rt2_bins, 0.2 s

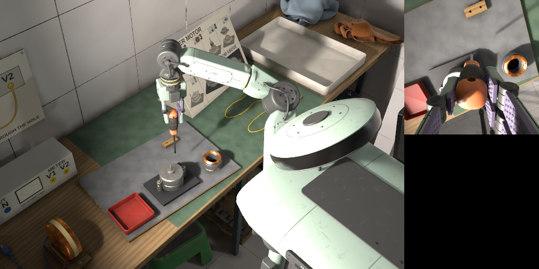R 691 -5 1107, 0 0 -100, -39 -92 0, 31. Base. Camera -247 676 2148, 54 -47 -70, -65 -76 0

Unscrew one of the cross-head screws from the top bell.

0 108 134 131 128 128 48 209 128 128 128
